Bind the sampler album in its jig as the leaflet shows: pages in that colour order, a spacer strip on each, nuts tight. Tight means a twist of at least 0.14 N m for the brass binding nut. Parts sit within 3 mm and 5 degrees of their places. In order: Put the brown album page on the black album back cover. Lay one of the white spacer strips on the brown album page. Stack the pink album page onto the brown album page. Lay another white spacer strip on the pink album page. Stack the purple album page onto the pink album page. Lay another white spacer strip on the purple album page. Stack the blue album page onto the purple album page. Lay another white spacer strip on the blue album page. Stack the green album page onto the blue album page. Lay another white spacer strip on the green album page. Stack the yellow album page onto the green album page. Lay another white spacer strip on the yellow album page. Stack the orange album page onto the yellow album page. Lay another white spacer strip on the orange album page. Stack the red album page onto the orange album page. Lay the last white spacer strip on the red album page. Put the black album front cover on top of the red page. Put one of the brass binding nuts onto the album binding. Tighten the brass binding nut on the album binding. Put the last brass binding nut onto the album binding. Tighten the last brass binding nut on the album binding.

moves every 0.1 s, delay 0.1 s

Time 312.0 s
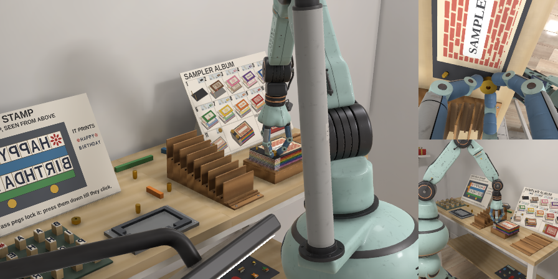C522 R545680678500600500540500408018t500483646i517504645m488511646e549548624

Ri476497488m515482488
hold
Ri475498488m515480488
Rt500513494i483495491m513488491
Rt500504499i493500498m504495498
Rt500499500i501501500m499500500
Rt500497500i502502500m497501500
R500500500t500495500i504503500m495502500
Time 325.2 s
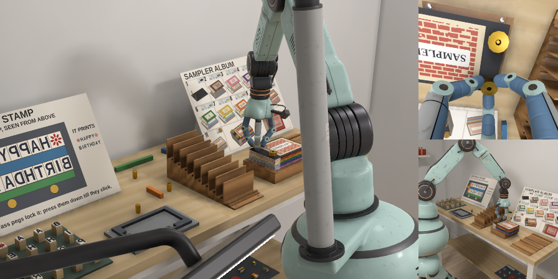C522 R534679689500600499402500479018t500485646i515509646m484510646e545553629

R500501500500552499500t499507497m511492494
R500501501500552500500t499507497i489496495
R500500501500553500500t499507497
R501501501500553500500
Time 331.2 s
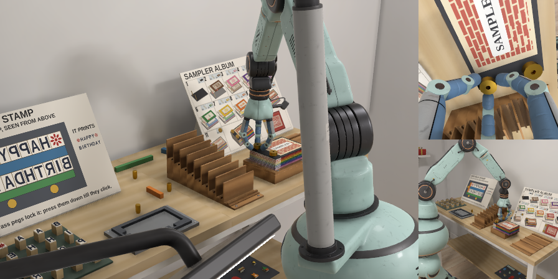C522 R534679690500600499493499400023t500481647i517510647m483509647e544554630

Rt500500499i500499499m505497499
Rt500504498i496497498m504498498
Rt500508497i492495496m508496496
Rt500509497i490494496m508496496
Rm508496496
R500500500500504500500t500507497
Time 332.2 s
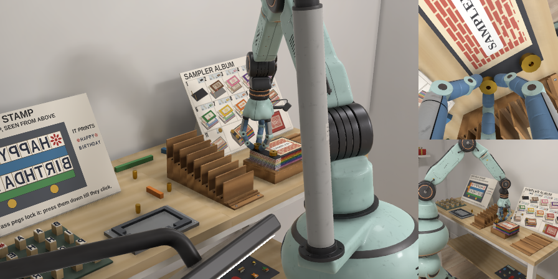C522 R534679690500600499451499413019t500482647i516509647m486508647e544554630

R500500499500555499500t500510496i488493494m511494494
R500500499500555500500
R500500499500555500500
R501500500500555500500
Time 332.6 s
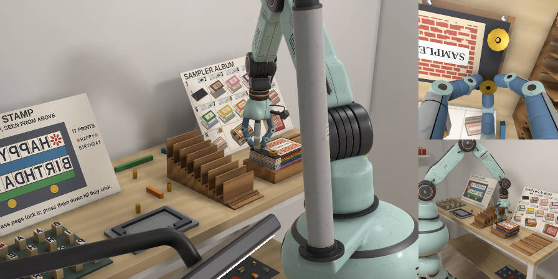C522 R534679690500600500402500479019t500482647i515509647m485508646e544554630

R500500500500554500500
R500500499500554500500
R500500499500555500500
R500500500499555500500
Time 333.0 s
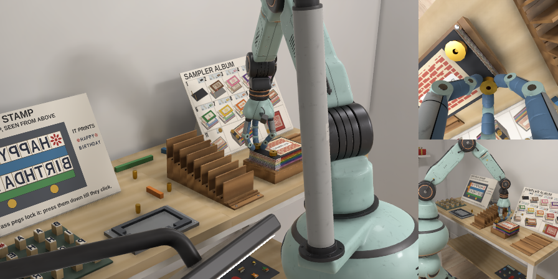C522 R534679690500600500425500567019t500483647i515509647m485508646e544554630

R500500500500554500500
R500500500500555500500
R499500500500555500500
R499500500500555500500
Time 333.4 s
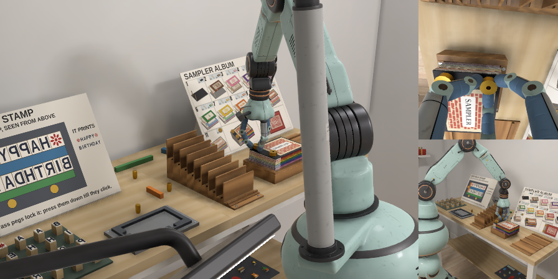C522 R534679689500600499489501599019t500483647i515509647m486508646e544554630

R499500500500555500500
R500500500500555500500
R500500500500555500500
R500500500500554500500
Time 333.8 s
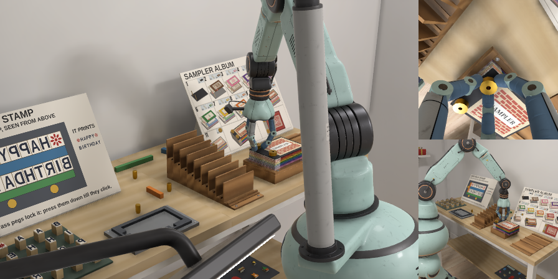C522 R534679689500600499566501575019t500483647i515509647m486508646e544554630

R500500501500555500500
R500500501500554499500
R500500500500554499500
R500500500500554500500
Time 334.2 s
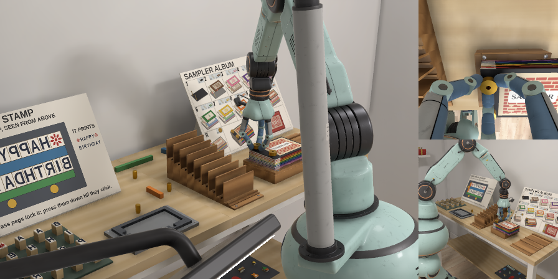C522 R534679690500600499600500502019t500483647i515509647m486508646e544554630

R500500500500555500500
R501500500500555500500
R501500500500555499500
R500500500500551499500t500507497i491495496m508496496
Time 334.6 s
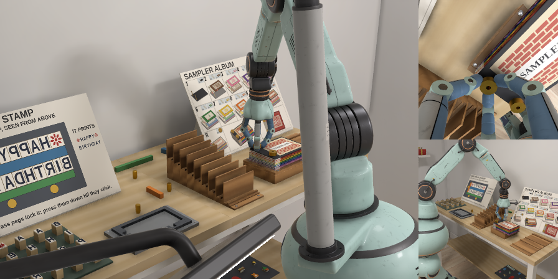C522 R534679690500600499568500427019t500482647i515509647m486508646e544554630

R500500500500531500500t500502499i497498499m503498499
R500500500500511500500t500499500i501500500m499500500
Rt500497500i503501500m497501500
Rt500495500i504503500m496502500
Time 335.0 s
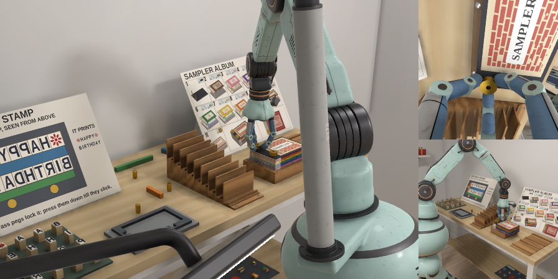C522 R534679690500600499535499406022t500481647i517509647m485509647e544554630

Rt500495499i504503499m495503499
Rm496502500
Rt500499500i501500500
R500500500500496500500m499501500
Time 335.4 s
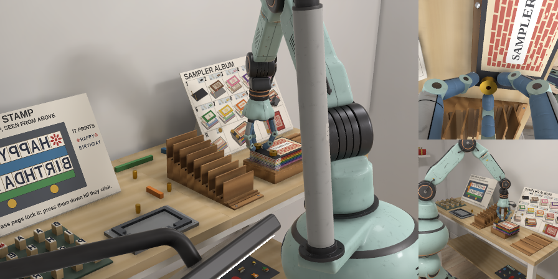C522 R534680690500600499535499406032t500476646i521512646m480511646e544554630

R500500500500477500500t500501500
R500500500500456500500
R500500500500447500500
R500500500500445500500
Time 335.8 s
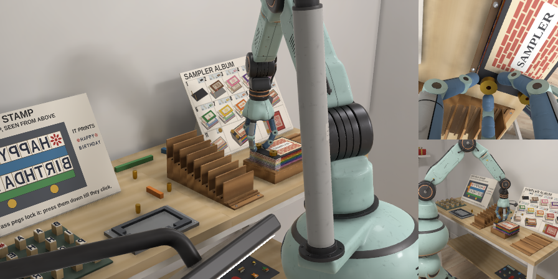C522 R534680690500600499573499431031t500476647i521512647m479512646e544554630

R500500500500446501500
R500499500500446501500
R500499500500445500500
R500500500500445500500
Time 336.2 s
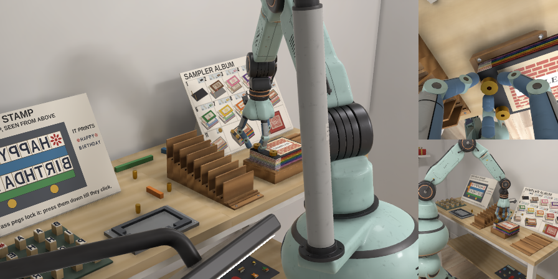C522 R534679690500600499598500518031t500476646i521512647m479512646e544554630

R500500500500445500500
R500500500500445500500
R500500500500446500500
R500500500500446500500
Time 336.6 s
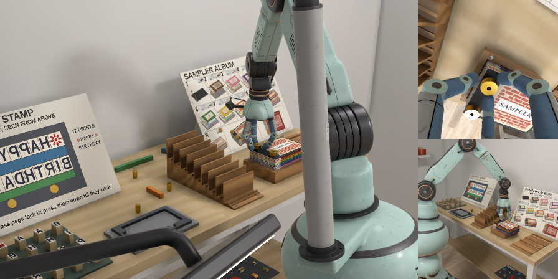C522 R534679690500600499553500585031t500476646i521512647m479512646e544554630

R500500500500445500500
R500500500500445500500
R500500500500446500500
R500500500500446500500
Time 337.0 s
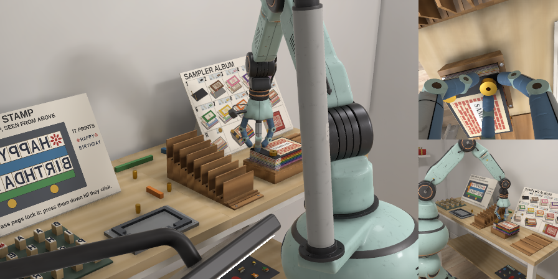C522 R534679690500600500482500598031t500476646i521512647m479512646e544554630

R500500500500445500500
R500500500499446500500
R500500500500445500500
R500500500500445500500
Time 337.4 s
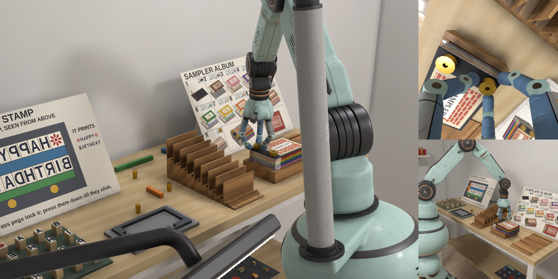C522 R534679690500600499415501553031t500476646i521512647m479512646e544554630

R500500500500445500500
R500500500500445500500
R500500500500445500500
R500500500500446500500
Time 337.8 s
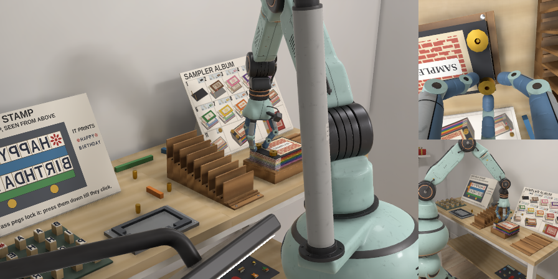C522 R534679690500600499407500462031t500476646i521512647m479512646e544554630

R500500500500446500500
R500499500500446500500
R500499500500445500500
R500500500500449501500t500505500i495497499m504498500
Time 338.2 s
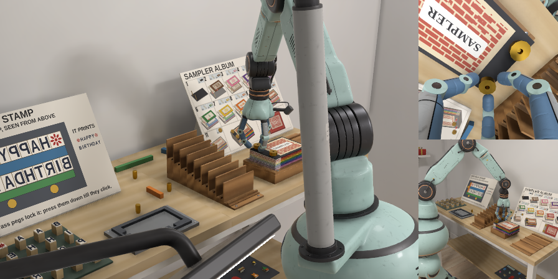C522 R534679690500600499456499410031t500476646i521512647m479512646e544554630

R500500500500469501500
R501500500500489500500t500505500i495498500
R500500500500498500500t500501500i499500500m504498500
Ri501500500m504498500
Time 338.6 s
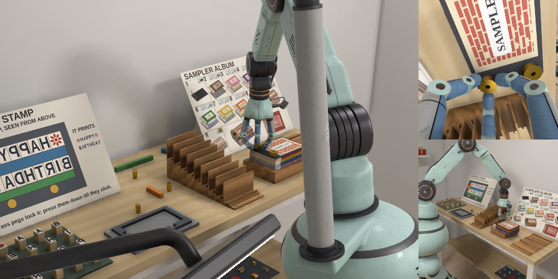C522 R534679690500600499494499400023t500481647i517510647m483510646e544554630

Rt500499500
Rm504497500
Rt500504498i495497498m503498498
R500500500500504500500t500507498i493496497m505497497
R501500500500523500500t500505498i494497498m504498497
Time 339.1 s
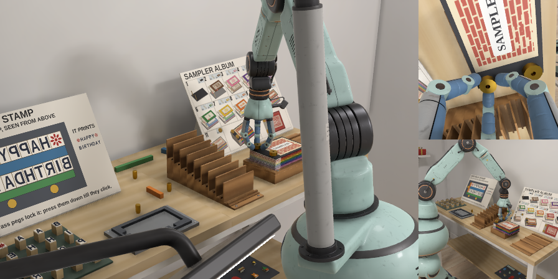C522 R534679689500600499493499400021t500480647i517509646m486508646e544554630

R500500500500544500500t500505498m505497497
R500500500500553499500t500506498i493497497m506495497
R500500500500555499500t500507497i492496496m507494496
R500500499500555500500i491496496m508494496
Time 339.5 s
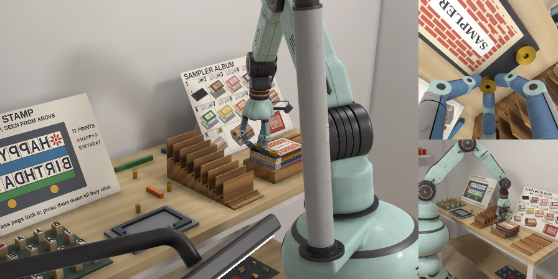C522 R534679690500600499434500425020t500481647i516509646m486509646e544554630

R500500499500554500500t500508496i490495495m509493495
R501500499500554500500t500509496
R500500499500554500500m510493495
R500500499499554500500
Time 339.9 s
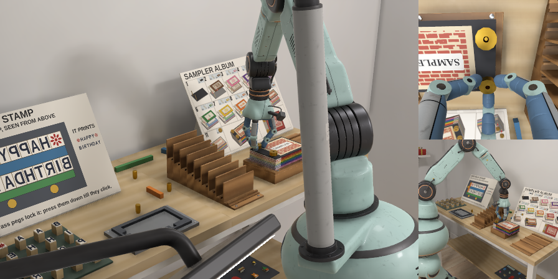C522 R534679690500600500400500509019t500482646i515509646m486509646e544554630

R500500499499555500500
R501500499500556500500
R500500499500554500500
R500500499500554500500
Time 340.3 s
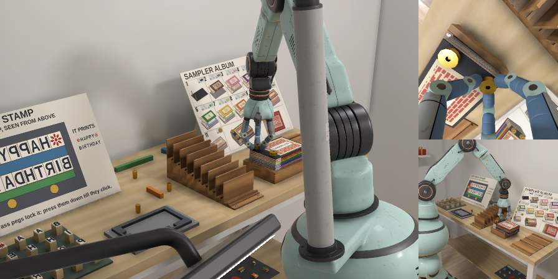C522 R534679690500600500440500580019t500482646i515510646m486509646e544554630

R500500499500554500500
R500500499499555500500
R500500499499555500500
R499500499500554500500
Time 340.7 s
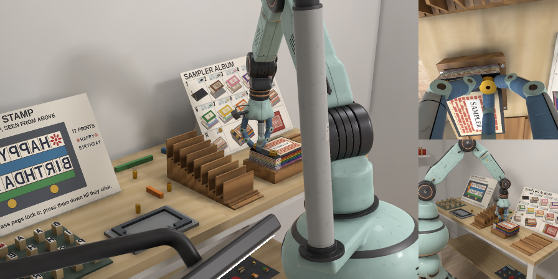C522 R534679690500600499509501600019t500482646i515510646m486509646e544554630

R499500500500555500500
R499500500500556500500
R499500500500555500500
R500500500500554500500
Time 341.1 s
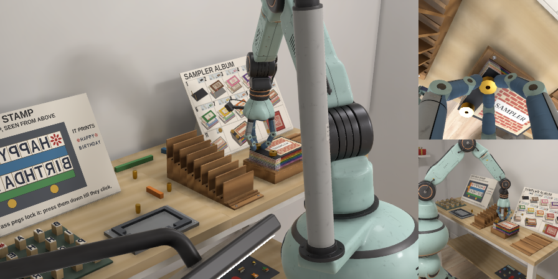C522 R534679689500600499580501560019t500482646i515510646m486509646e544554630

R500500500500555500500
R499500501500555500500
R500500501500555500500m509492495
R500500500500555499500
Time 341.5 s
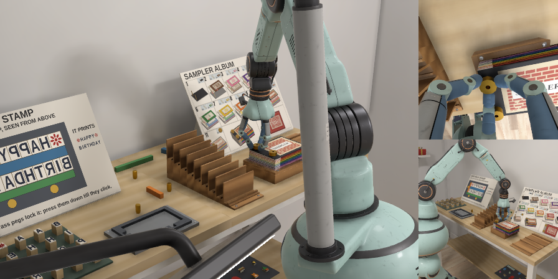C522 R534679689500600499598500480019t500482646i515509646m486509646e544554630

R500500500500554499500
R500500500500554500500
R500500500500551500500t500506497i493496497m507494496
R501500500500532500500t500502499i498499499m502498499
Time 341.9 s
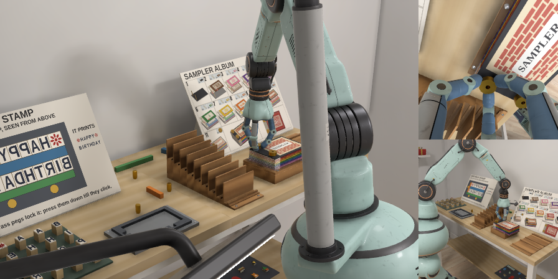C522 R534679689500600499552499415019t500482646i515509646m486508646e544554630

R501500500500510500500t500499500i501501500m499501500
Rt500497500i503502500m497502500
R500500500t500497500i503502500m497502500
R500500500500500500500
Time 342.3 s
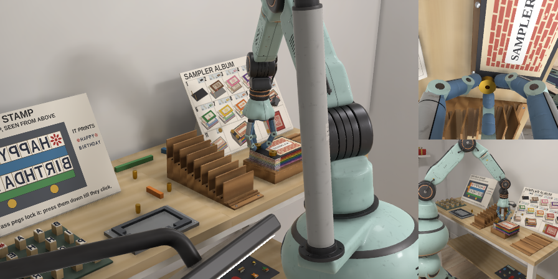C522 R534679689500600499535499407024t500479646i517510646m484510646e544554630

Rm497502500
Rt500499500i501501500m497501500
R500500500500496500500i501500500
R500500500500477500500
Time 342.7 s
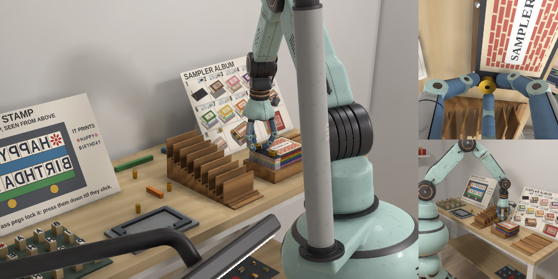C522 R534679689500600499536499407029t500477646i519511646m481511646e544554630

R500500500500456500500
R500500500500447500500
R500500500500446500500
R500500500500446500500
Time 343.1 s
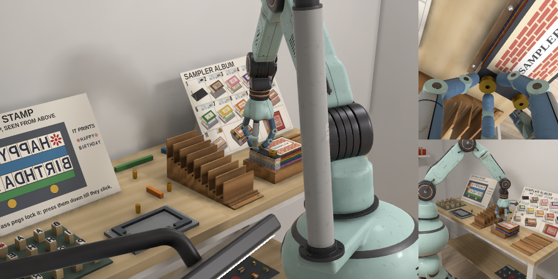C522 R534679689500600499585499448030t500477646i519511646m480511646e544554630

R500500500500446500500
R500500500500446501500
R500500500500445501500
R500500501500445500500
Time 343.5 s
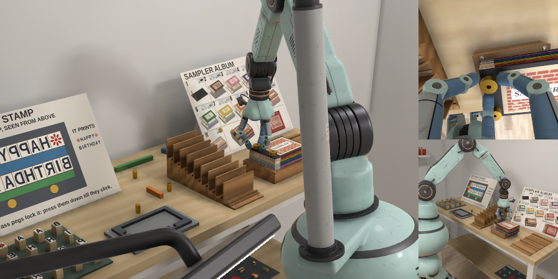C522 R534679689500600499596500528030t500477646i519511646m480511646e544554630

R500500500500445500500
R500500500500446500500
R500500500500446500500
R500500500500445501500
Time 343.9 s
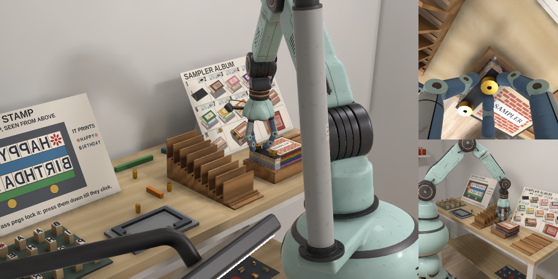C522 R534679689500600499534501594030t500477646i519511646m480511646e544554630

R500500500500445501500
R500500501500446500500
R500500500500446500500
R500500500500446500500
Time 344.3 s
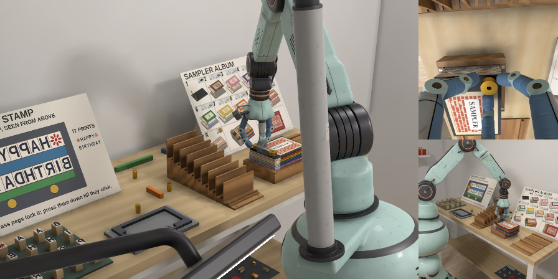C522 R534679690500600499453501588030t500477646i519511646m480511646e544554630

R500500500500445500500
R500500500500445500500
R500500500500446500500
R500500500500446500500
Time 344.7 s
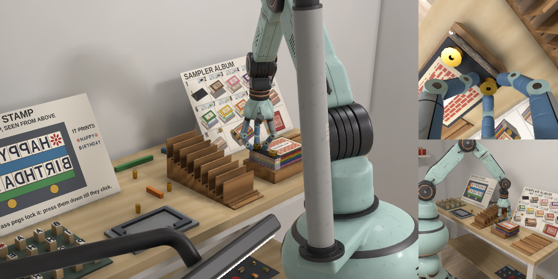C522 R534679690500600499406500534030t500477646i519511646m480511646e544554630

R500500500500445500500
R500500500500445500500
R500500500500445500500
R500500500500446500500
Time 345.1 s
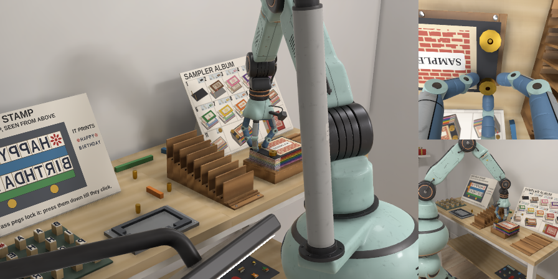C522 R534679690500600499417500444030t500477646i519511646m480511646e544554630

R500500500500446501500
R500500500500446501500
R501500500500450500500t500505500i497498500m504498500
R500500500501468500500
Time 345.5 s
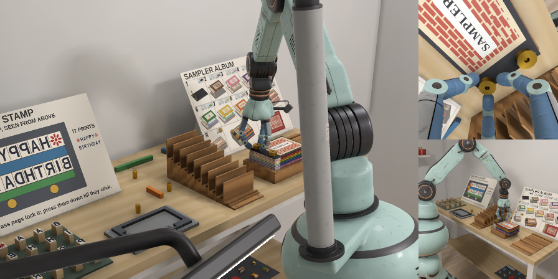C522 R534679690500600499474499403030t500477646i519511646m480511646e544554630

R500500500501488500500t500505500m504498500
R500500500500498500500t500499500i497498501m504498500
Rt500499500i497498501m500500501
Ri496498501m499500500
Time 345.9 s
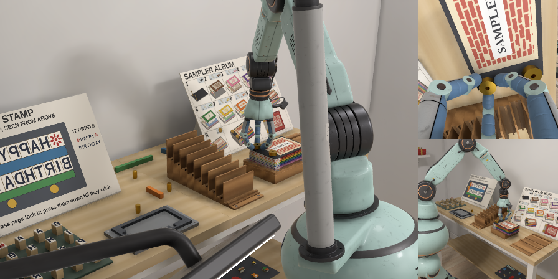C522 R534679690500600499494499400023t500479647i516509647m484510647e544554630

Rt500502499i498500499m502499499
R500500500500504500500t500505498i495497497m507496497
R500500500500523500500i495497497
R500500500500544500500t500505498i494497497m507496497
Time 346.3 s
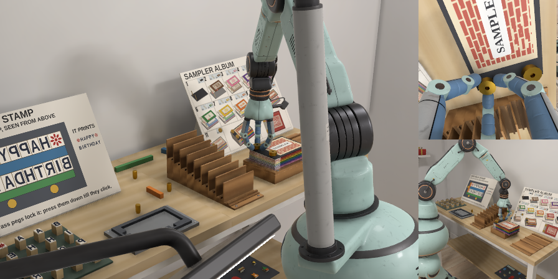C522 R534680690500600499479499402020t500481646i515507647m485510647e544554630

R500500500500553500500t500506498i492497496m507495496
R500500500500555500500i490497496m508493496
R500500500500555500500t500506497i489497495m509492495
R500500500500555500500t500507497m510492494
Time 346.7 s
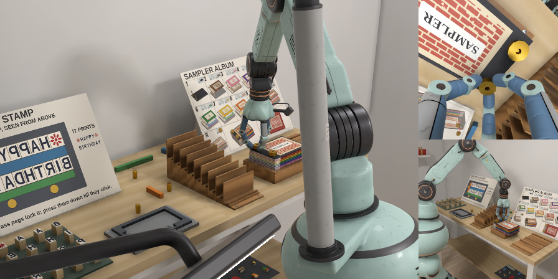C522 R534680690500600500419500441019t500482646i515507646m485510647e544554630

R500500500499554500500i488496494m511491494
R501500500499554500500
R501500500500556500500
R500500500500555500500
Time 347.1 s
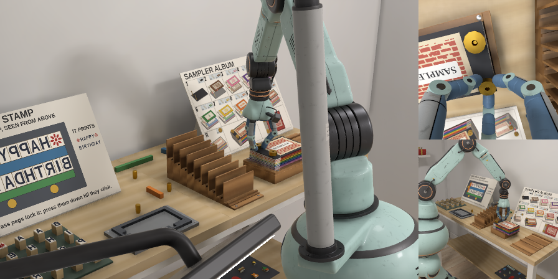C522 R534680690500600499405500531019t500482646i514507646m485510647e544554630

R500500500500554500500
R500500500499554500500
R501500500499555500500i488497495
R501500500500555500500
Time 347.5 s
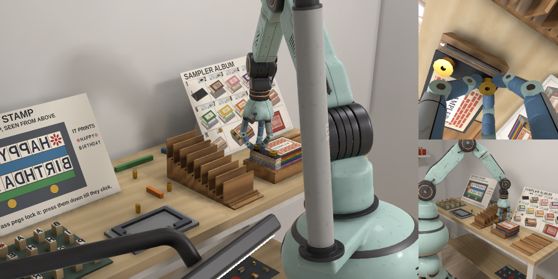C522 R534680690500600499458501591019t500482646i514507646m485509646e544554630

R500500500500555499500
R500500499500555500500
R501500499500555500500
R501500499500554500500
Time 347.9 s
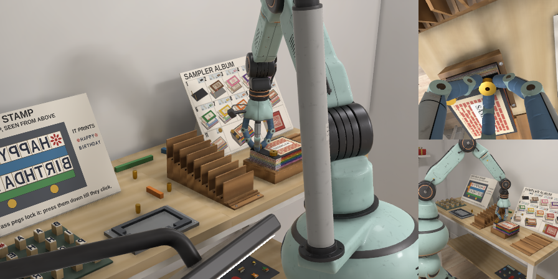C522 R534680690500600499540501592019t500482646i514508646m485510647e544554630

R500500499500555500500
R500500499500555500500
R500500499500554500500
R500500499500555500500
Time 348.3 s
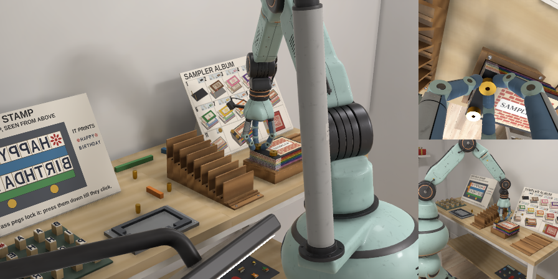C522 R534680690500600500595500532019t500482646i514508646m485510647e544554630

R500500499500555500500
R500500499499555500500
R500500499500554500500i488498494
R500500500500555500500
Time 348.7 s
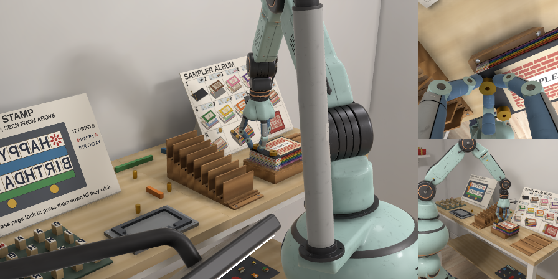C522 R534680690500600499587500451019t500482646i514508646m485509647e544554630

R499500500500555500500
R499500500500551500500t500505498i491498496m509493495
R499500500500531500500t500502499i497499499m503498498
R500500500500511500500t500499500i501500500m499501500
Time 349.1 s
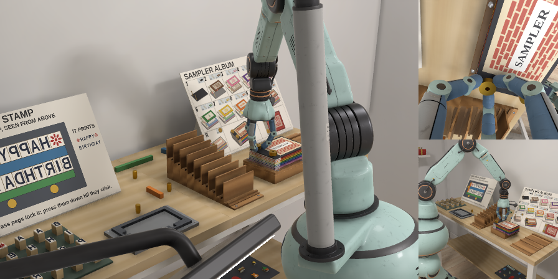C522 R534680690500600499539500408019t500482646i514508646m485510647e544554630

Rt500497500i503502500m497501500
Rt500496500i503502500m497501500
hold
Rt500499500i503502500m498501500
